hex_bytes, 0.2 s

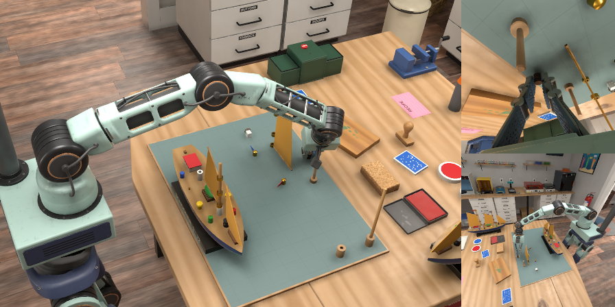R 272 1212 1288, -3 86 50, -100 0 -6, 14. Base. Camera 1254, 2 69 73, 100 -3 0

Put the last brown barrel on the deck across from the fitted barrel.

720814689800800800FFF800800800
